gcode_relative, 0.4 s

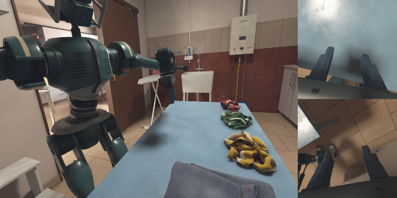R 349 -386 1021, 8 0 -100, 1 -100 0, 49. L 356 249 981, 15 6 -99, 38 -93 1, 46. Base. Camera 718 -340 1172, -64 73 -25, 76 64 -8

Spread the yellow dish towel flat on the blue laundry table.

M100 (base) -6.2 65.1 3.9
